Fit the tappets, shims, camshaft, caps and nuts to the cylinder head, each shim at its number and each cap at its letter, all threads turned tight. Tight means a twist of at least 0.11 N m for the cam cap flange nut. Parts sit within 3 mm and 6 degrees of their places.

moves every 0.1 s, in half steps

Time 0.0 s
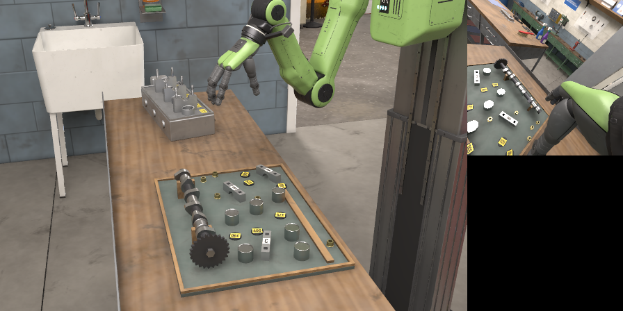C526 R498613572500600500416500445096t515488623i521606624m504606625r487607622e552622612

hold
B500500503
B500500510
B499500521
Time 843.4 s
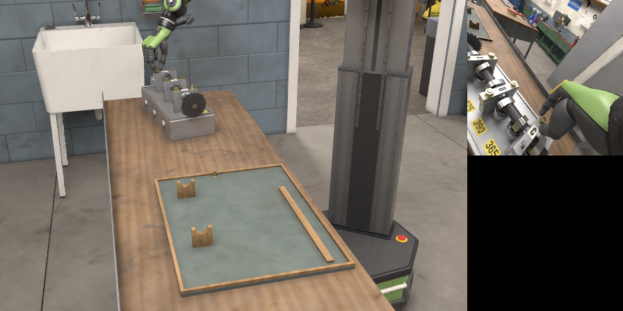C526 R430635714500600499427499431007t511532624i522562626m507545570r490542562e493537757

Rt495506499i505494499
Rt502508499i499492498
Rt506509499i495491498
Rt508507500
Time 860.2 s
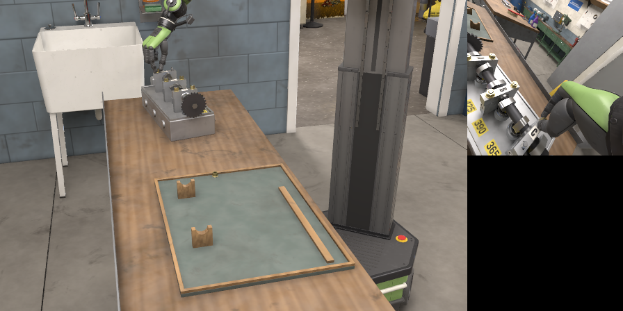C526 R431635714500600499428499431000t517537624i516558626m507545570r490542562e493537757

Rt501497500i500502500
Rt500494500i499505500
Rt499494500i500504500
Rt495496500i504502500
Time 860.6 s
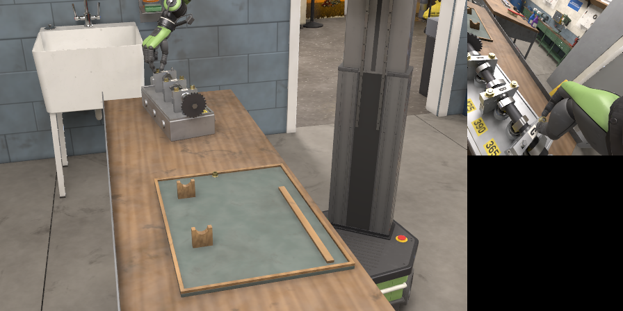C526 R430635714500600499428499431008t517531624i516562626m507545570r490542562e493537757

Rt490500500i508499500
Rt488504500i511496500
Rt491506500i508494499
Rt498507500i503493499
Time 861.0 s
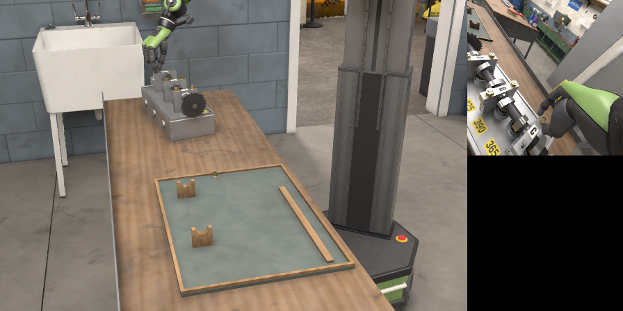C526 R430635715500600499427499431002t505535624i527558626m507545570r490542562e493537757

Rt503509499i497492498
Rt507509499i495491498
Rt507506500i496494499
Rt507505499
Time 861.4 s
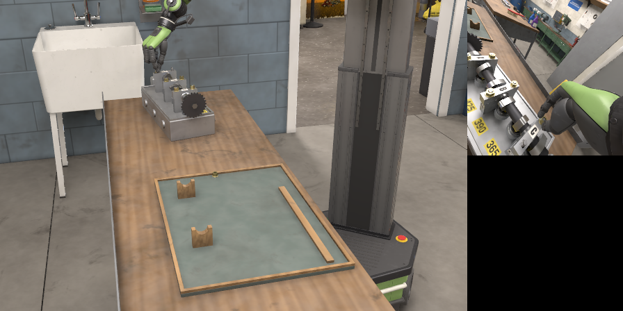C526 R431635714500600499428499431000t507538624i524554626m507545570r490542562e493537757

Rt507505499i497495498
Rt508505498i497495497
Ri496495497
Rt508507497i496495497
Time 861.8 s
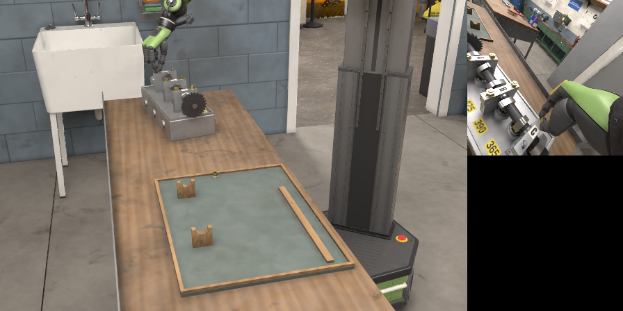C526 R431635714500600499428499431000t511536624i521556625m507545570r490542562e493537757

Rt507507497i496494498
Rt506508497
Rt505508498
Rt501498500i498501500
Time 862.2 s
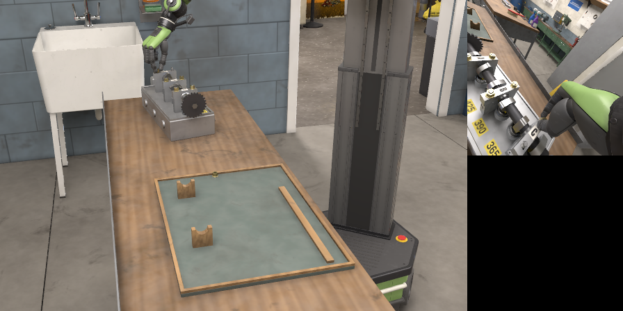C526 R431635714500600499428499431000t518537624i517558626m507545570r490542562e493537757

Rt500495500i498504500
Rt500494500i499505500
Rt497495500i502503499
Rt492499500i507500499
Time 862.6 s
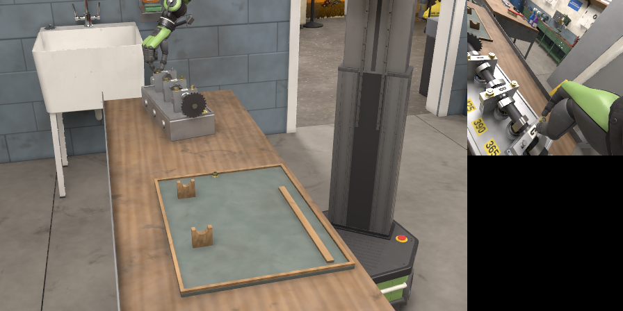C526 R430635715500600499428499431008t516531624i517563626m507545570r490542562e493537757

Rt488503500i510497500
Rt489505500i510495500
Rt495506500i505494500
Rt501508500i499492499
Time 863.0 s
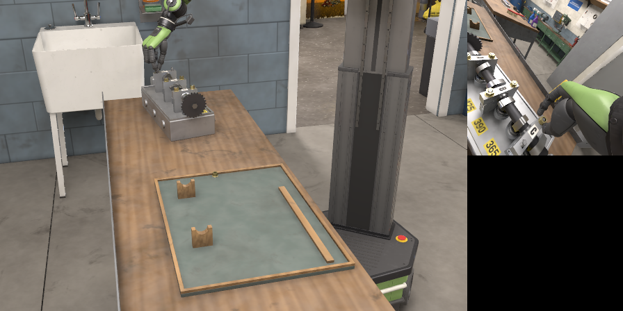C526 R430635714500600499427499431000t505536624i527557625m507545570r490542562e493537757

Rt506509499i495491498
Rt508506499
hold
Rt507505499i497495498
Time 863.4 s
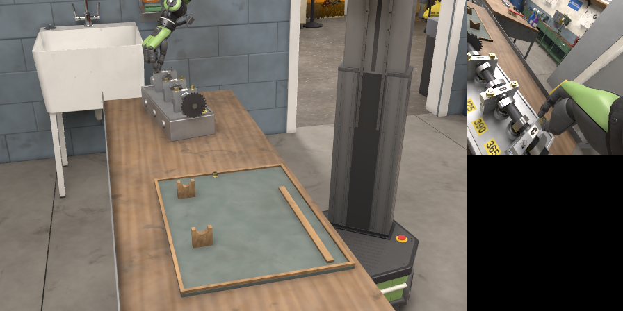C526 R431635714500600499428499431000t508538624i524555626m507545570r490542562e493537757

Rt508505499
Rt508506498i496494498
Rt508506497i496494497
Rt508507497i496493497
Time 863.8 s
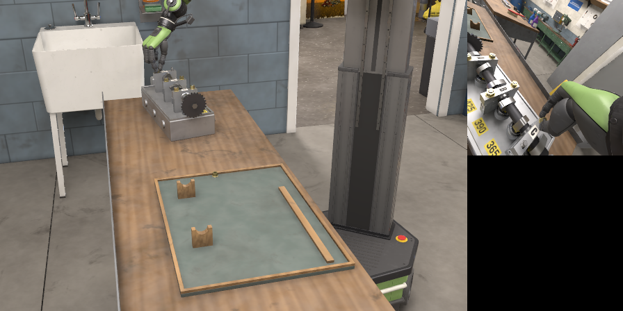C526 R431635714500600499428499431000t512536624i520557626m507545570r490542562e493537757

Rt507508497i497493497
hold
Rt502499500i498500500
Rt501496500i499502500
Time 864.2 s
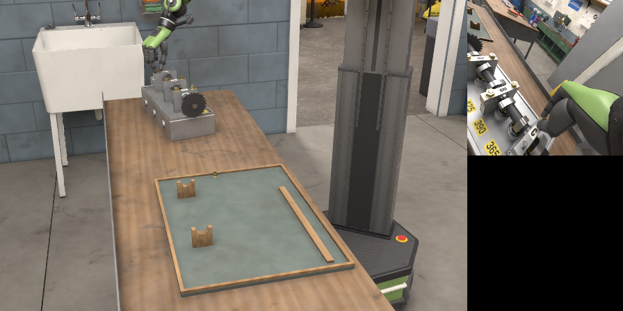C526 R431635714500600499428499431001t517536624i516559626m507545570r490542562e493537757

Rt500494500i499504500
Rt498495500i500503500
Rt494498500i505502500
Rt489502500i509498500
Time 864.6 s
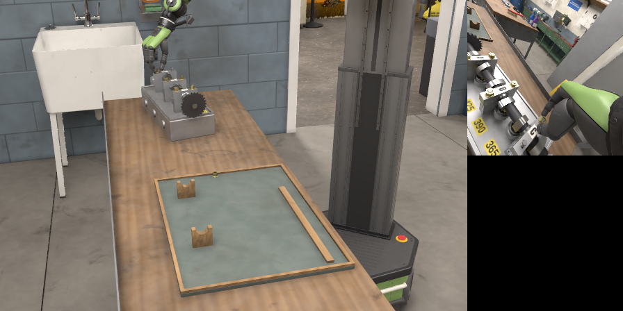C526 R430635715500600499428499431008t514531624i518563626m507545570r490542562e493537757

Rt488505500i511495500
Rt492506500i507494499
Rt499507500i501493499
Rt505509499i496492498
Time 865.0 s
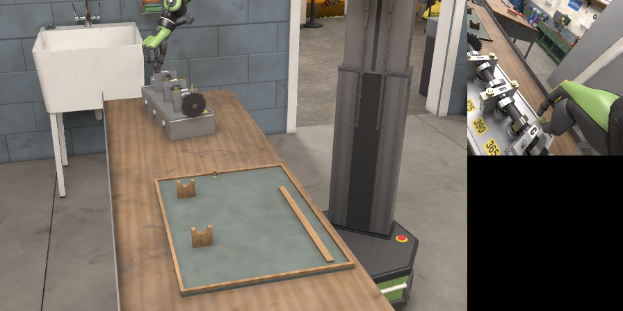C526 R430635715500600499428499431000t504537624i527557625m507545570r490542562e493537757

Rt507509499i495491498
Rt508505499i497494498
Ri497495498
hold
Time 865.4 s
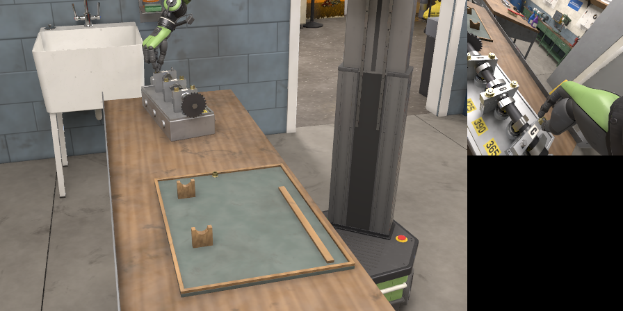C526 R431635714500600499428499431000t508538624i523555626m507545570r490542562e493537757

Rt508505498i496495497
Rt508506498
Rt509506498i496493498
Rt509507498i496493498
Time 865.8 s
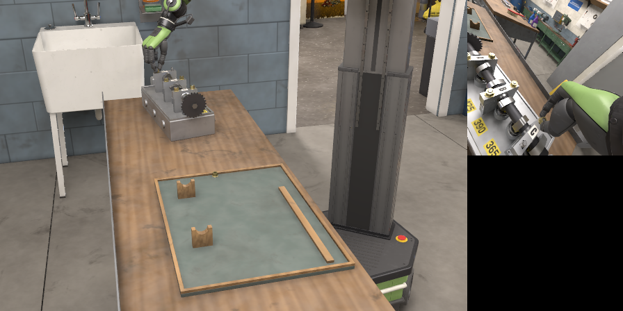C526 R430635714500600499428499431000t511536624i519558626m507545570r490542562e493537757

Rt509508497
Ri499491497
Rt503498500i499500500
Rt502495500i499503499
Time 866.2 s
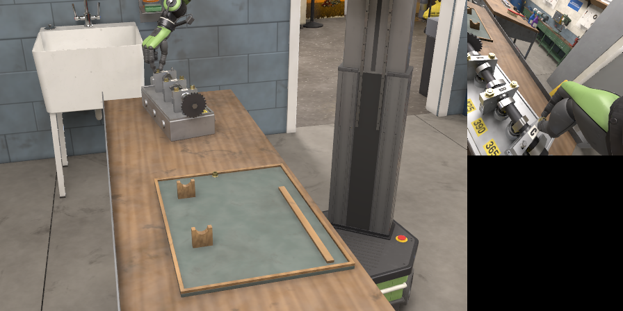C526 R430635714500600499428499431003t516535624i515560626m507545570r490542562e493537757

hold
Rt497497500i503502499
Rt492500500i508500500
Rt488503500i511497500
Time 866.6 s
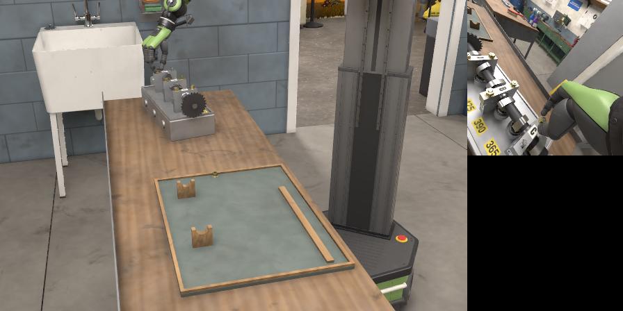C526 R430635714500600499428499431007t512531624i521562626m507545570r490542562e493537757

Rt490505500i510495500
Rt496507500i504493500
Rt503508499i498492499
Rt507510499i495490498
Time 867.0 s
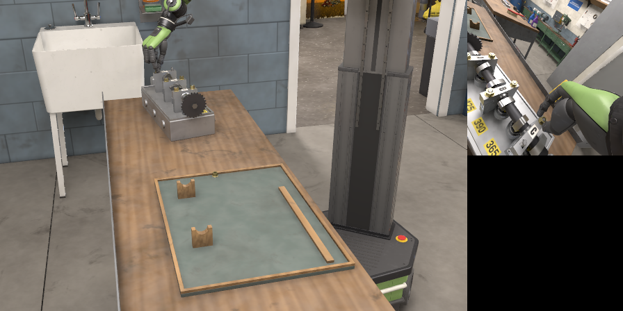C526 R431635714500600499428499431000t505538624i527555626m507545570r490542562e493537757

Rt508506499i496493498
Ri497495498
Rt507505499i497495498
Rt507506498i496495498
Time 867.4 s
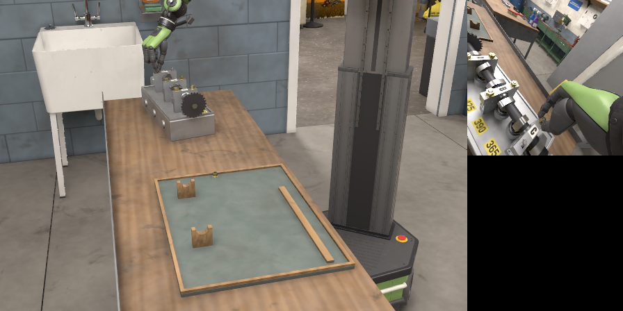C526 R431635714500600499428499431000t508537624i523555626m507545570r490542562e493537757

Rt508506498i496495498
Rt509507497i496495497
Rt509507497i496494497
Rt509508497
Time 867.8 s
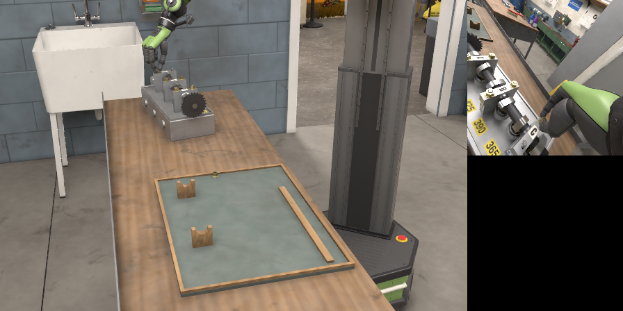C526 R430635714500600499428499431001t512536624i518558626m507545570r490542562e493537757

hold
Rt504500500i499500500
Rt503497500i499502500
Rt502495500i499504500
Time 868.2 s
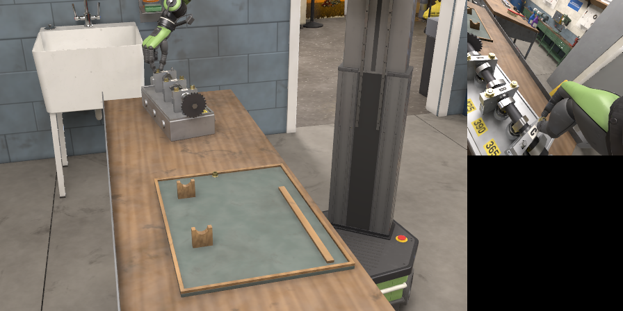C526 R430635714500600499428499431004t517534624i516561626m507545570r490542562e493537757

Rt499496500i501502499
Rt493498500i506501500
Rt489502500i510498500
Rt488505500i510495500
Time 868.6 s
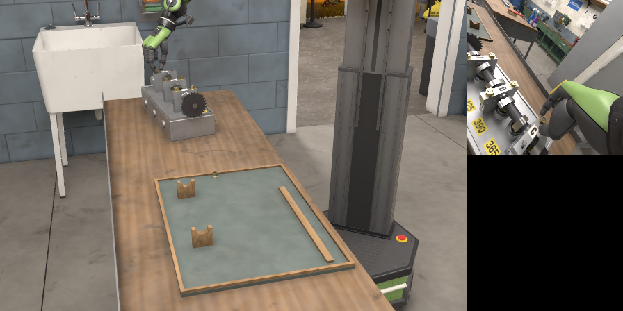C526 R430635715500600499428499431007t509532624i523562626m507545570r490542562e493537757

Rt493506500i506494500
Rt500508500i500492499
Rt506509499i496491498
Rt507509498i495491497
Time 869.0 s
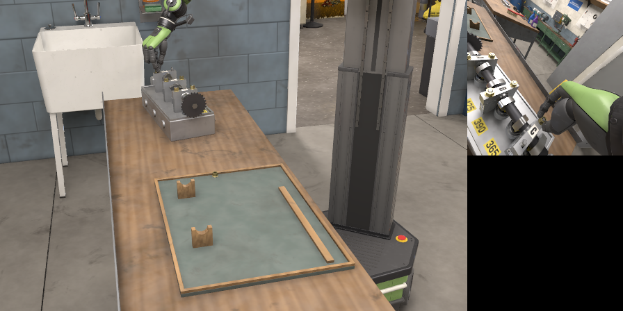C526 R431635715500600499428499431000t506538624i525554625m507545570r490542562e493537757

Rt508506499i497495499
hold
Rt508505499i497495498
Rt508506498i496495497
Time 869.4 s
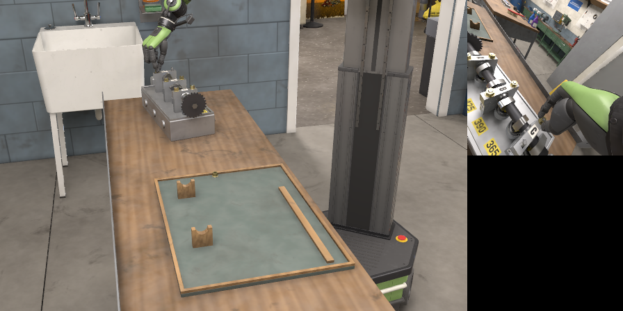C526 R431635714500600499428499431000t508537624i523555626m507545570r490542562e493537757

Rt509506498i496495497
Rt507507497i496495497
Rt506507497i497495498
Rt505507497
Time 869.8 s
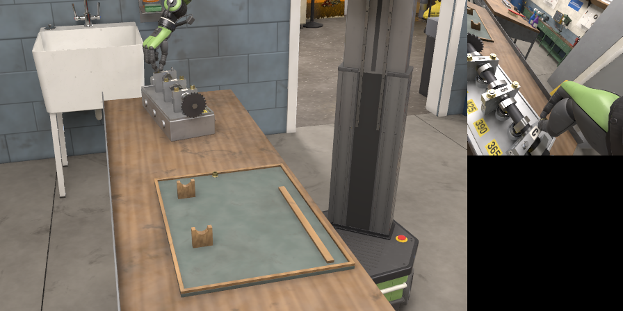C526 R431635714500600499428499431000t516537624i517556625m507545570r490542562e493537756

hold
Rt500496500i498503500
Rt499492500i498506500
Ri499506500
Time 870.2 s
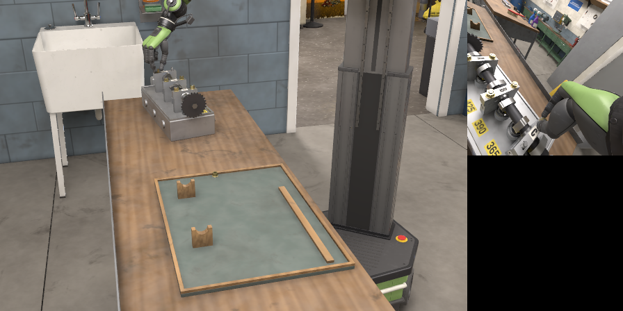C526 R431635714500600499428499431003t518535623i516560625m507545570r490542562e493536756

Rt495496500i504503500
Rt490501500i508499500
Rt488504501i511496500
Rt491506501i508494500
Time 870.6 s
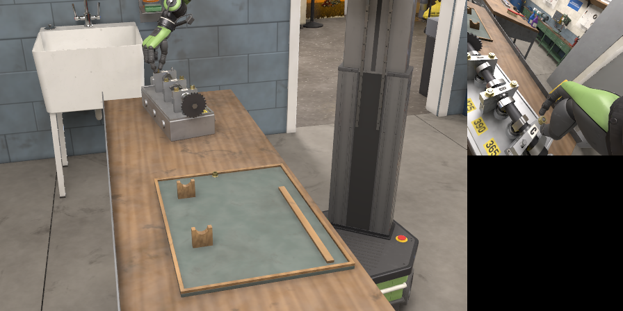C526 R430635715500600499427499431005t507533624i525560626m507545570r490542562e493537757

Rt498507500i503493499
Rt504509499i498491499
Rt507509498i495491498
Rt507506499i496494498
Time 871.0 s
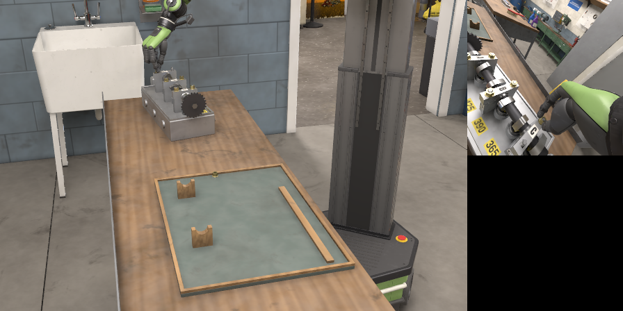C526 R431635715500600499428499431000t507539624i525554626m507545570r490542562e493537757

Rt507505499
Ri497495498
Rt508505498i497496498
Rt508506498i496496498
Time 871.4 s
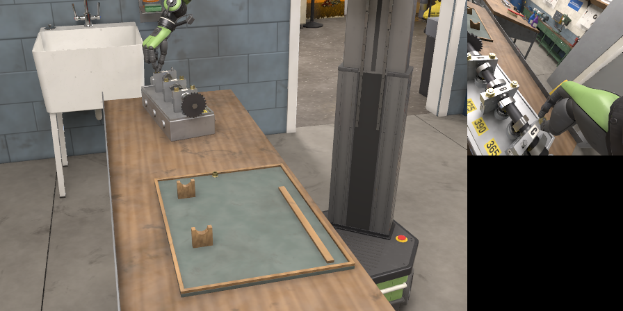C526 R431635714500600499428499431000t509537624i523555626m507545570r490542562e493537757

Rt508506497i496495497
Rt507507497i496494497
hold
Rt504508498i498492498
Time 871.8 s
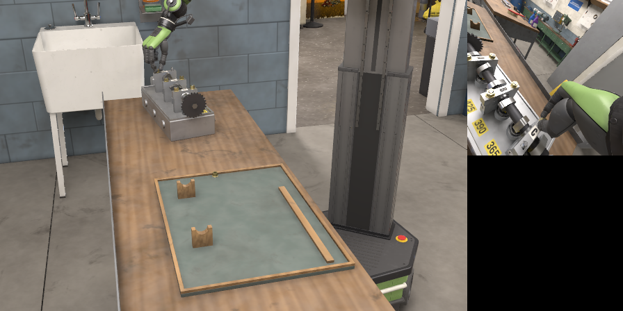C526 R431635714500600499428499431000t517537623i517558625m507545570r490542562e493537757

Rt501498500i498501500
Rt501495500i499504500
Rt500494500i500504500
Rt497495500i502503500
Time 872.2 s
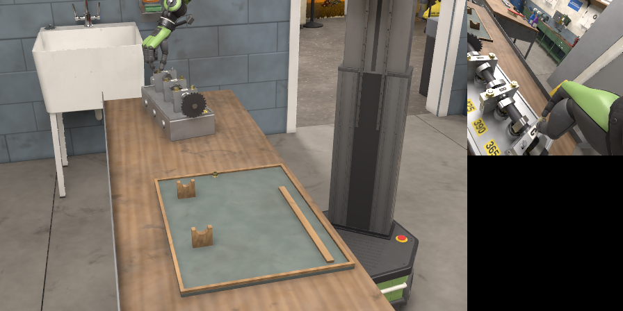C526 R430635714500600499428499431006t518532624i516562626m507545570r490542562e493537757

Rt492499500i507500500
Rt488503500i510497500
Rt489505500i510495500
Rt495506500i505494499
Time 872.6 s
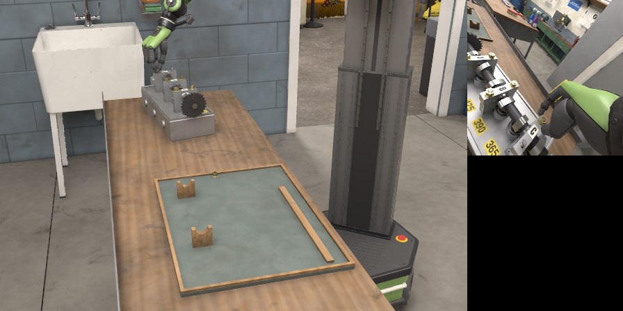C526 R430635715500600499428499431003t505534624i527559626m507545570r490542562e493537757

Rt501508500i499492499
Rt506509499i495491498
Rt508506499
hold
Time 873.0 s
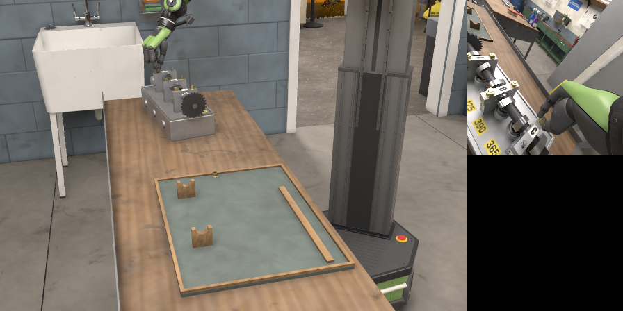C526 R431635714500600499428499431000t507538624i524554626m507545570r490542562e493537757

Rt507505499i497495498
Rt507505499
Rt507506498i496495498
Rt508506498i496495498
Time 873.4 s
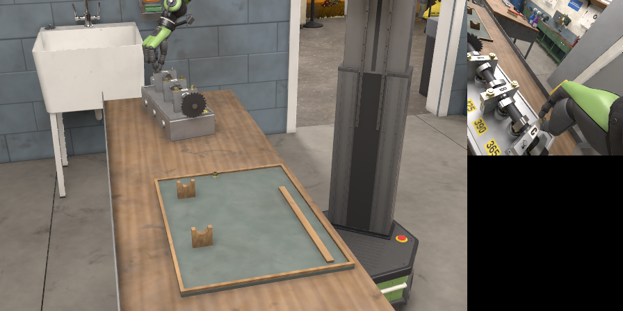C526 R431635714500600499428499431000t510537624i521556626m507545570r490542562e493537757

Rt508507497i496494497
Ri497493497
Rt505508497
Rt502499500i498501500
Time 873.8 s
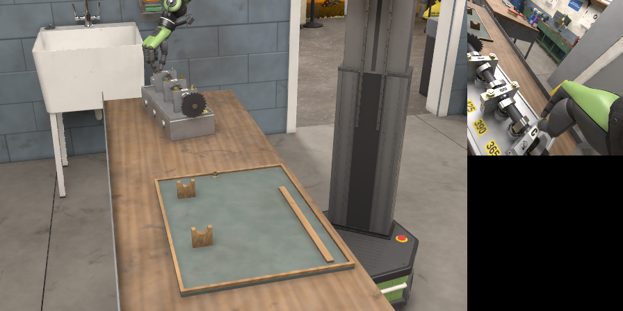C526 R431635714500600499428499431000t516537624i517558626m507545570r490542562e493537756

Rt501496500i499503500
Rt500494500i498505500
Rt499495500i500503500
Rt494497500i504501500
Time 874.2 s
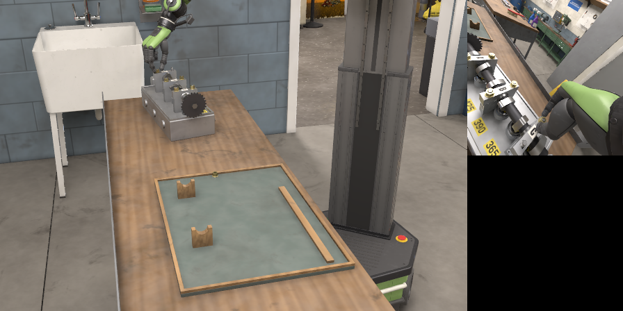C526 R430635714500600499428499431008t517531624i516562626m507545570r490542562e493537757

Rt489501500i509498500
Rt488505500i511495499
Rt492506500i507494499
Rt499508500i501493499
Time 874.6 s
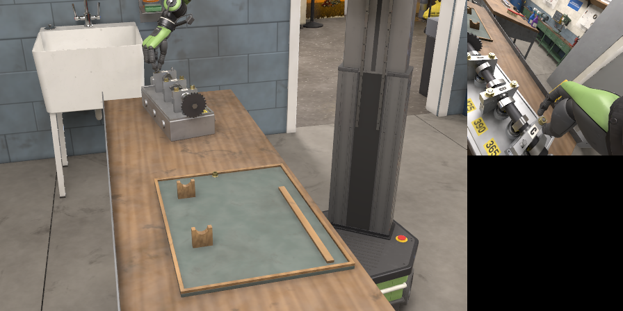C526 R430635715500600499428499431002t505534624i527558625m507545570r490542562e493537757

Rt505509499i497492498
Rt507509499i495491498
Rt508505499i497494498
Ri497495499
